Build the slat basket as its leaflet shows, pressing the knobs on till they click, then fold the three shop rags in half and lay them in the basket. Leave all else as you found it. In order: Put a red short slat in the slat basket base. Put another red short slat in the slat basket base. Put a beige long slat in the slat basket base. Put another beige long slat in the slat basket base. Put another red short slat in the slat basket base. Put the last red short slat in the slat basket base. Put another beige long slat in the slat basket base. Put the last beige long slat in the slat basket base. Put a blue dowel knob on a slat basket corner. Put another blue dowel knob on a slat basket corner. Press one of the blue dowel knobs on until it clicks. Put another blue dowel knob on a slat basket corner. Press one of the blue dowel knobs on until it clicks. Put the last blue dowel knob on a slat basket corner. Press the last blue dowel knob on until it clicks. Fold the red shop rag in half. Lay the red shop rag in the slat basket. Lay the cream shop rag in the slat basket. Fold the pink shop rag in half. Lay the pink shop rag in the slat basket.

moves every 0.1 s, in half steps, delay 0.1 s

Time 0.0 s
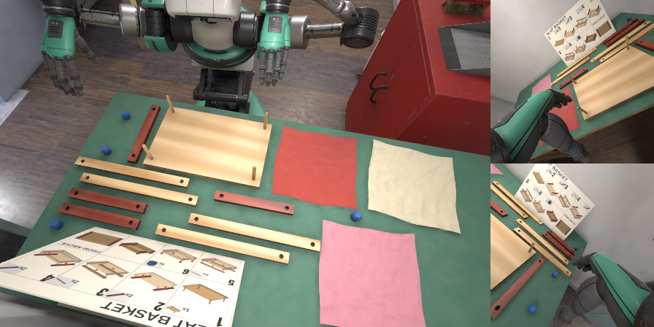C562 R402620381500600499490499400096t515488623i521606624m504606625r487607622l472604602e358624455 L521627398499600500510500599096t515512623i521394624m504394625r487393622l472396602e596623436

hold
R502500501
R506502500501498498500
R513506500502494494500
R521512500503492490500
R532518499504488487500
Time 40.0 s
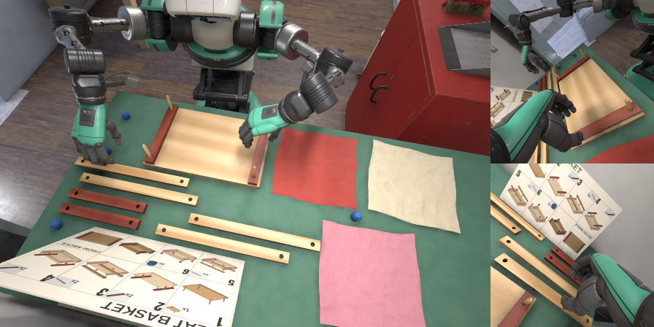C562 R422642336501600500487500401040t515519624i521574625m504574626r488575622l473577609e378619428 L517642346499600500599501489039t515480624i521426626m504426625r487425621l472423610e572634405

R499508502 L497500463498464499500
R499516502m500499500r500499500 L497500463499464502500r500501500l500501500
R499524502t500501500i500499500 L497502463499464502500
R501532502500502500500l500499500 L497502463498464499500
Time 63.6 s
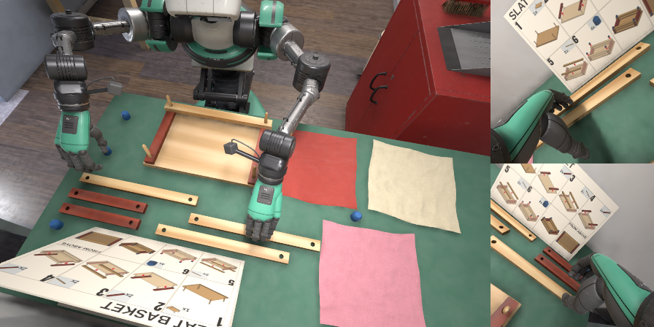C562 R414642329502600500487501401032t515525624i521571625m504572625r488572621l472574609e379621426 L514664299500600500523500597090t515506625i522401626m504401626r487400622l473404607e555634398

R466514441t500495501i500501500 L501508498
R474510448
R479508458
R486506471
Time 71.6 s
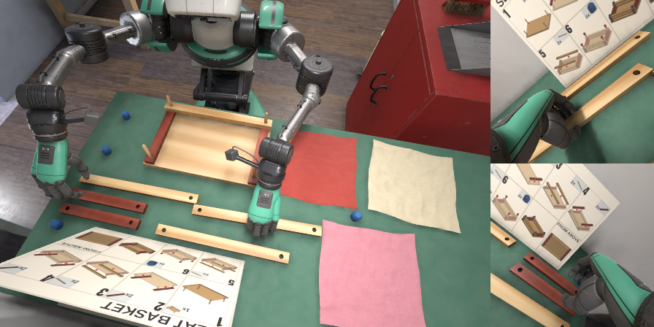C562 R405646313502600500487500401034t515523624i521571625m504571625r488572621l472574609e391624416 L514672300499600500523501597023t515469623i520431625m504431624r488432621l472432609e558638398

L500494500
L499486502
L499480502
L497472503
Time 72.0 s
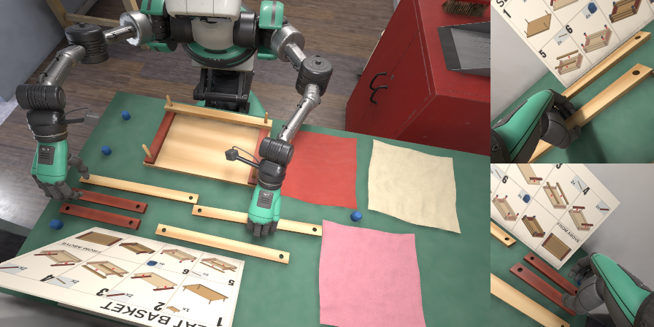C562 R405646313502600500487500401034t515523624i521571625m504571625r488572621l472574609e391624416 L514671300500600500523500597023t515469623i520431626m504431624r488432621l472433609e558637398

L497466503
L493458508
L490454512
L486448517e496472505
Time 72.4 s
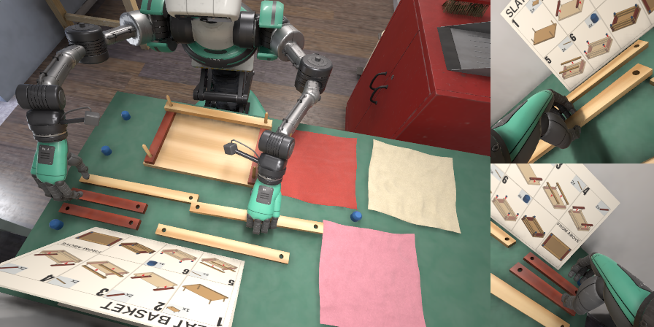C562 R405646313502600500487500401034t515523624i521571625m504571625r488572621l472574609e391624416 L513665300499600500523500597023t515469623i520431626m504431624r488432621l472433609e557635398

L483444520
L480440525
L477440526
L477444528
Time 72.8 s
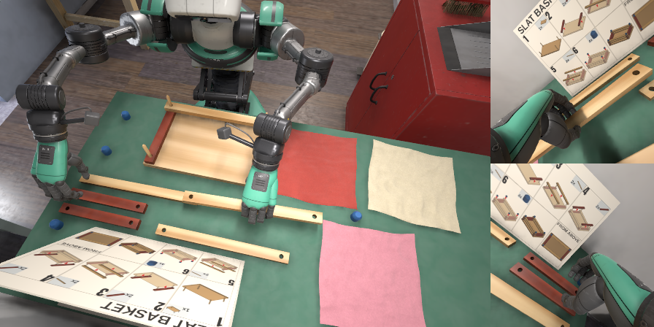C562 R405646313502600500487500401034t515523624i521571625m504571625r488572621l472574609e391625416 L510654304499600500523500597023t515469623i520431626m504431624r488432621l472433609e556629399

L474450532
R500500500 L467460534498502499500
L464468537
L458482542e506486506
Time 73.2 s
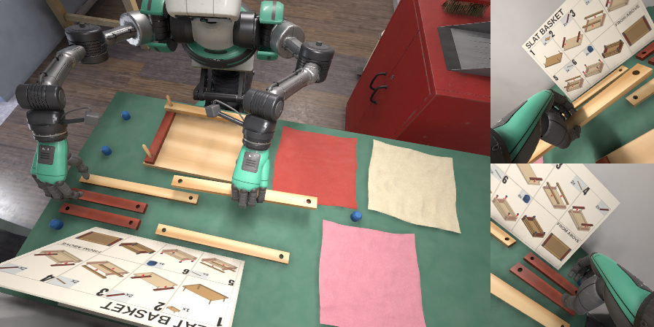C562 R405646313502600500487500401034t515523624i521571625m504571625r488572621l472574609e391625416 L504643310500600499524501597023t515468623i520431626m504431624r488432621l472433609e556625400

L455490545e506488508
L452494546499502502500e503490503
L450498545e501494502
L450500547e499494502
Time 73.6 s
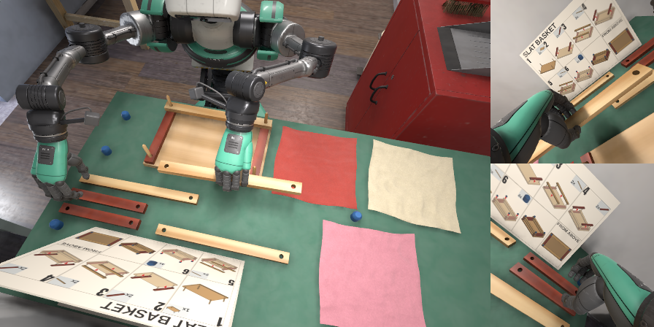C562 R405646313502600500487500401034t515523624i521571625m504571625r488572621l472574609e391625416 L495641319499600498524502597023t515468623i520431626m504431624r488432621l472433609e557623402

L450500547500502500500e499494504
L452498548e495490503
L452500546500502500500
L453498544499502502500
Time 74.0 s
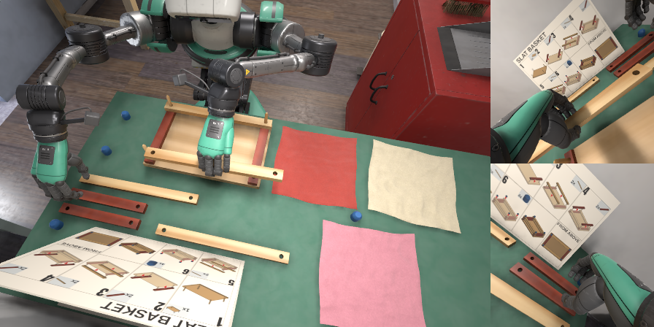C562 R405646313502600500487500401034t515523624i521571625m504571625r488572621l472574609e391625416 L484641329499600498525502597023t515468623i520431626m504431624r488432621l472433609e557621402

L459506540
L468508530
L476508522500502500500t501478492i500517495r500503500
L487508515
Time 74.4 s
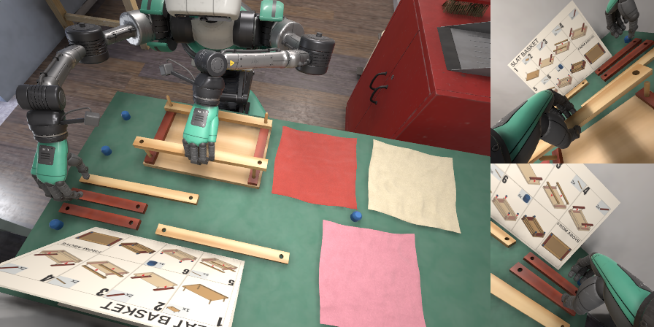C562 R405646313502600500487500401034t515523624i521571625m504571625r488572621l472574609e391624416 L476642337498600498526503596023t515468623i520431626m504431624r488432621l472433609e555620402

L493508508
L497506503
L499504502
Lm501504498r500504499
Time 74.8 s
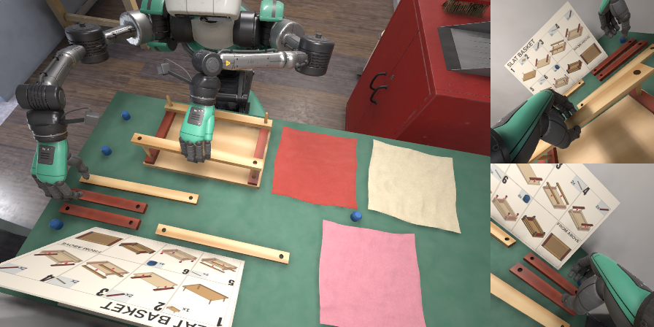C562 R405646313502600500487500401034t515523624i521571625m504571625r488572621l472574609e391624416 L474644339498600498527503596023t515469623i521431625m504431624r487432622l472433609e555621401

hold
L500498500
hold
L500500500
L499502502
L501504502498500499500
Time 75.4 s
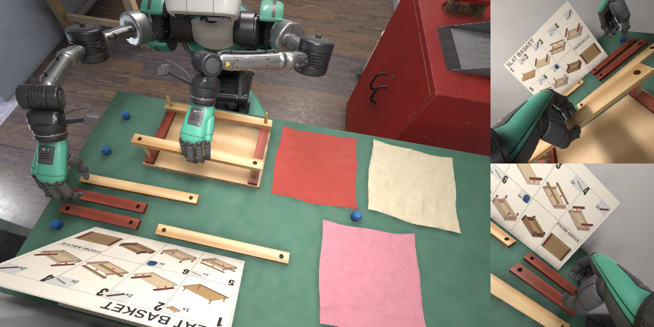C562 R405646313502600500487500401034t515523624i521571625m504571625r488572621l472574609e391624416 L474645339498600498527503596023t515469623i521431625m505431624r487432622l472433609e555621401

L502508501
L500510500499498498500
L500512500
L499514502
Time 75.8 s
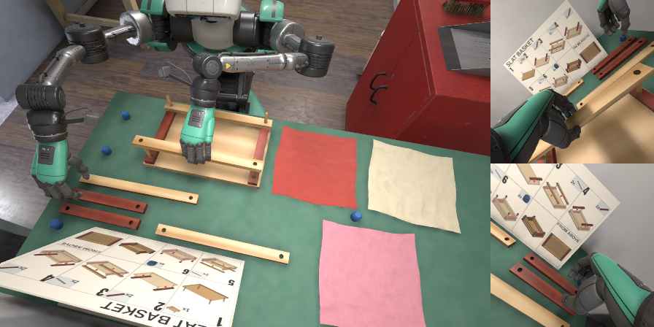C562 R405646313502600500487500401034t515523624i521571625m504571625r488572621l472574609e391624416 L474646339499600497527503596023t515469623i521431625m505431624r487432622l472433609e555622401

L501514502
L501514502e503498503
L500514500
L500512500
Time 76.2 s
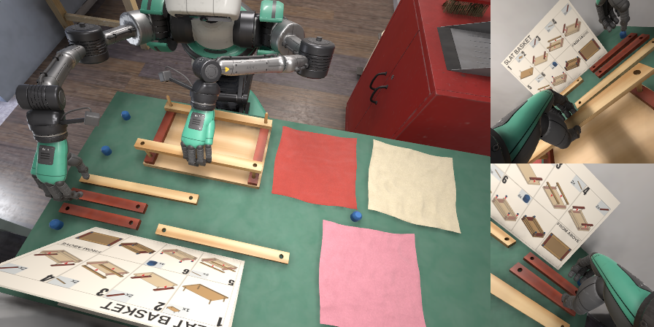C562 R405646313502600500487500401034t515523624i521571625m504571625r488572621l472574609e391624416 L474650339500600497526503596023t515469623i521431625m505431624r487432622l472433609e556622401

L500508500
L499506502
hold
hold
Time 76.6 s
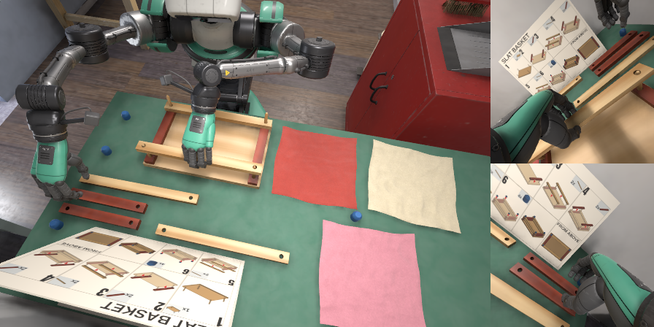C562 R405646313502600500487500401034t515523624i521571625m504571625r488572621l472574609e391625416 L474652339500600497526503596023t515469623i521431625m505431624r487432622l472433609e556623401

hold
hold
L499502502
L499506502
L502512501
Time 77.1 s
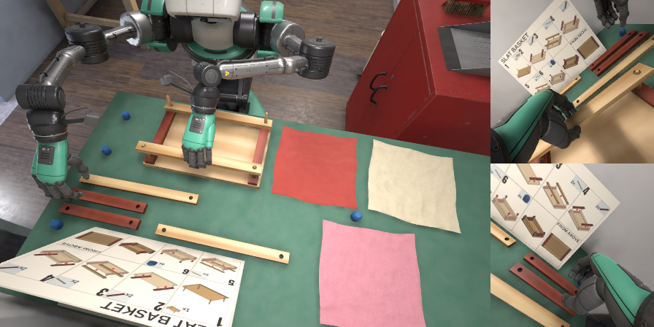C562 R405646313502600500487500401034t515523624i521571625m504571625r488572621l472574609e391625416 L474653339500600497526503596023t515469623i521431625m505431624r487432622l472433609e556623401

L502516501
L500520500
L499522502
L499524502
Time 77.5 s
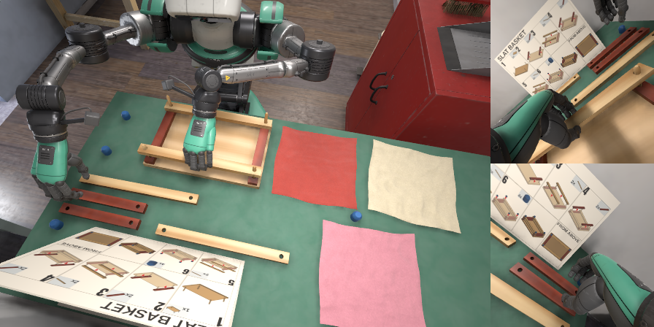C562 R405646313502600500487500401034t515523624i521571625m504571625r488572621l472574609e391625416 L474656339500600497526503596023t515469623i521431625m505431624r487432622l472433609e557625401

L502524501
L502522501
L500518500
L499512502
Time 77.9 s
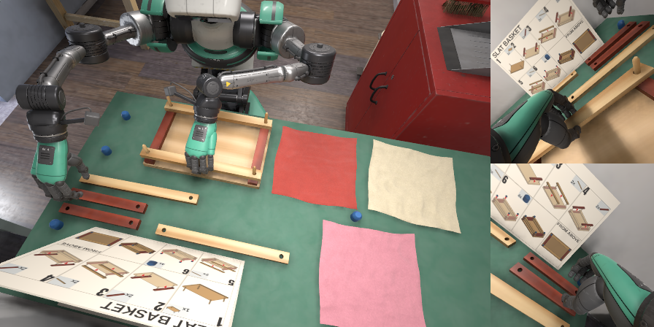C562 R405646313502600500487500401034t515523624i521571625m504571625r488572621l472574609e391625416 L474662339500600497526503596023t515469623i521431625m505431624r487432622l472433609e558627400

L499508502
hold
hold
hold
L500502500t502483495i500513497m499503500
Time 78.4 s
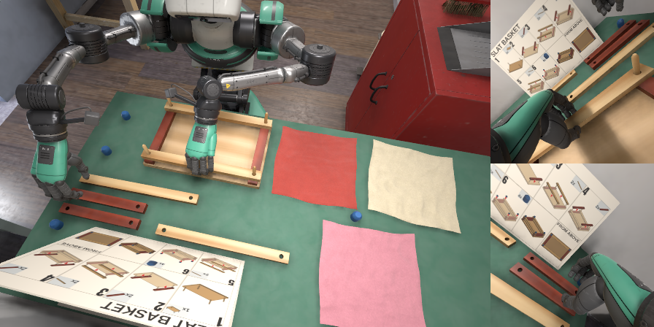C562 R405646313502600500487500401034t515523624i521571625m504571625r488572621l472574609e391625416 L474663339500600496526503596023t515469623i521431625m505431624r487432622l472433609e558628400

Lt501494499i500504499m500501500r500501500
Lt500501500i500499500m500499500r500499500l500499500
Lr500498500l500498500
Lt500501500i500498500m500498500r500498500l500497500
Lt500502500i500498500m500497500r500497500l500497500
Lt500506500i500496500m500495500r500494500l500494500
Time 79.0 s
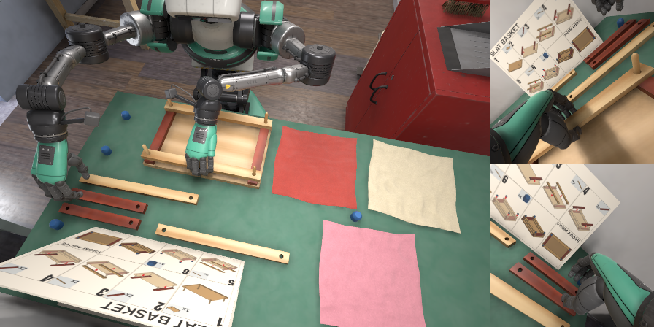C562 R405646313502600500487500401034t515523624i521571625m504571625r488572621l472574609e391625416 L474663339500600497526503596027t515471624i521429626m504429624r487430622l472431609e558628400

Lt500508501m500496501r500496500l500494500
Li500499500m500498501
Lm500501501
Lt500502500
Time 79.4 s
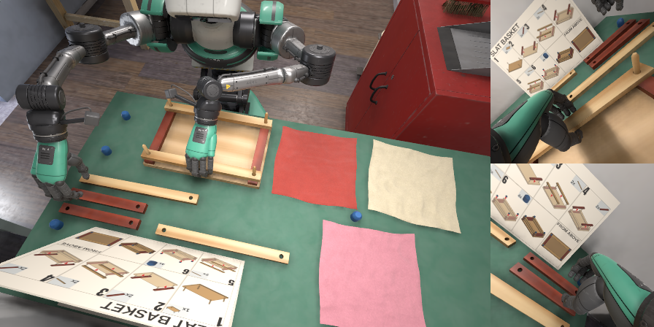C562 R405646313502600500487500401034t515523624i521571625m504571625r488572621l472574609e391625416 L474663339500600497526503596038t515478624i521426626m504425625r487426622l472424609e558628400

hold
hold
L500494500
L500486500
L499476502
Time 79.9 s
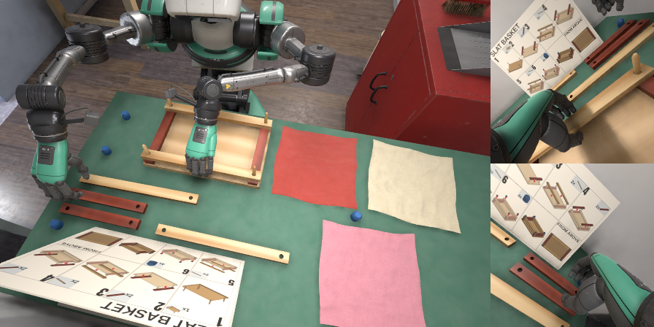C562 R405646313502600500487500401034t515523624i521571625m504571625r488572621l472574609e391625416 L474663339500600497526503596039t515480624i521426626m504426625r487426622l472424609e558628400

L499466502
L500456500e491478503
L502448501e492474506
L502444501e489472507
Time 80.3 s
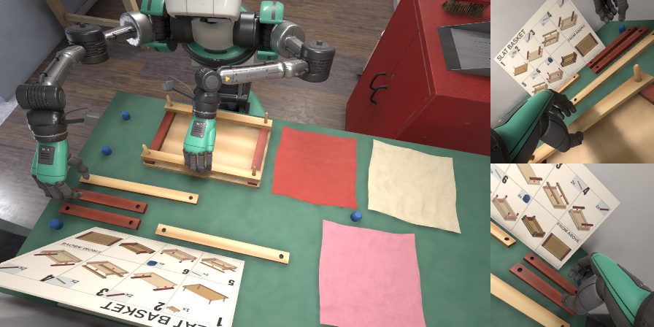C562 R405646313502600500487500401034t515523624i521571625m504571625r488572621l472574609e391625416 L474655339500600497526503596039t515480624i521426626m504426625r487426622l472424609e557625401

L502442501t500501500i500499500m500499500r501499499l500498500e490478505
L511450499e498486506
L525458495t500502500i500498500m500498500r500498500l500498500e506490506
L545468491t500502500e524492511
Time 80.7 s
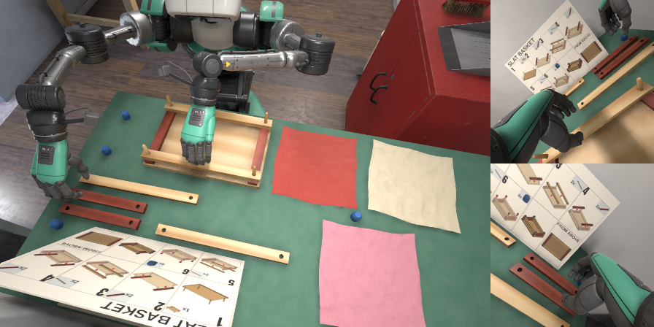C562 R405646313502600500487500401034t515523624i521571625m504571625r488572621l472574609e391625416 L475644339500600497527503596040t515481624i521425626m504425625r488425621l472422609e555621402

L562474490t500502500i500498500m500498500r500498500l500498500
R500498500 L577484488502500501500t500502500
R499506498 L586494485t500502500i500498500m500498500r500498500l501498500
R498510493 L592496480t500502500
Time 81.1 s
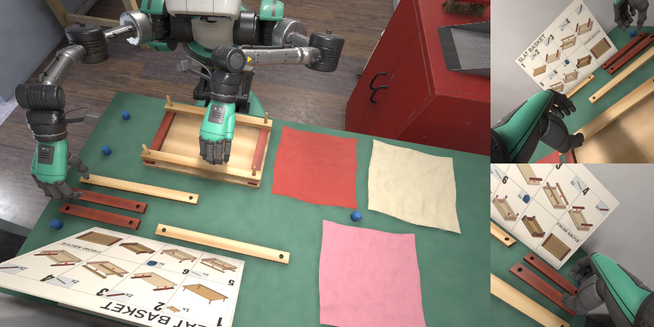C562 R405646313502600500487500401034t515523624i521571625m504571625r488572621l472574609e391624416 L489640336499600497526503596045t515483624i521423626m504423625r488423621l472420609e562620405

R497514491t500501500i500501500r500499500 L591496482t500502500i500498500m500498500r500498500l500498500
R496520486t499500500i500500501 L593496484501498498500t500502500i500498500r500498500e545508524
R495526484499500502500t499500500 L593496484t500502500i500498500m500498500r500498500l500498500
R495528482t500499500 L591494482i500498500r500498500
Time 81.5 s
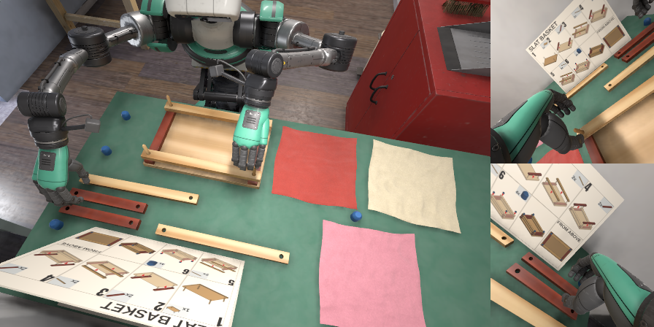C562 R405650311502600500487500401034t515523624i521572626m504571625r488571621l472574609e392626415 L508639332500600498526502597049t515485624i521421626m504421625r488421622l472418609e573624409

R496526480t501500500 L591494482502500501500t500502500i500498500m500498500r500498500l500498500
R495528482 L593494484m500498500
R495530482 L593496484t501502500i500498500m500498500r500498500l500498500e528510519
R495528484 L591496484500498500500t501502500m500498500e524506518
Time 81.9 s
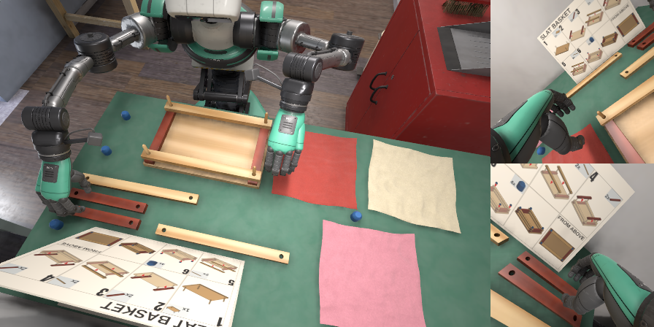C562 R403656307501600500487500401034t515523624i521571626m504571625r488571621l472574609e396629413 L527638329500600499526501597053t514487624i521419626m504419625r487418622l472416609e580627413

R496528486 L591494482t500503500i500498500m500498500r500498500l500498500e520504517
R497526489 L591494482t500502500e515506511
R499524491 L593494483501500498500t500502500i500498500m500498500r500498500l500498500e511500512
R500522494 L591496484502500499500e506502506
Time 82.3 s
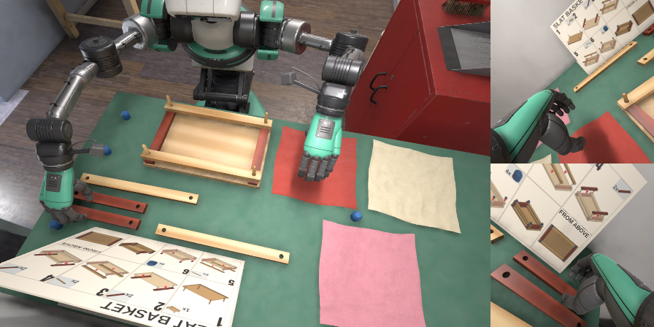C562 R403662304501600500487500401034t515523624i521571626m504571625r488571621l472574609e399632411 L547637325500600499525501597057t515490624i521417626m504417625r487417622l472414609e584628417

R498518493 L588494485e505502506
R499510496 L576494486500498500500
R500508500 L564496490
L542496492
